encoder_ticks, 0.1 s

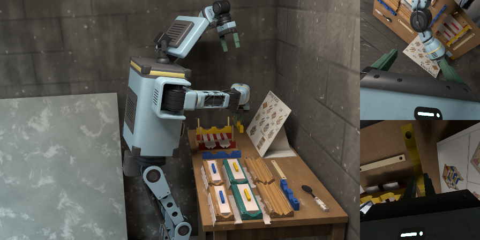R joints 90 -9 -89 49 85 -75 163, 519 117 100, 0 20 -98, 97 -26 -5, 20. L joints 142 -1 -74 61 118 -103 83, 383 -82 589, 14 -25 -96, -13 96 -26, 110. Torso joints 501. Base. Camera -462 -1904 877, 27 91 -32, 95 -30 -5
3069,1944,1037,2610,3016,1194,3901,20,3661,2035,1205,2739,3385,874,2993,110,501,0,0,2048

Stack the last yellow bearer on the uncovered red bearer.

3126,1987,1054,2693,3059,1140,3890,0,3663,2034,1205,2738,3385,873,2993,110,501,0,0,2048
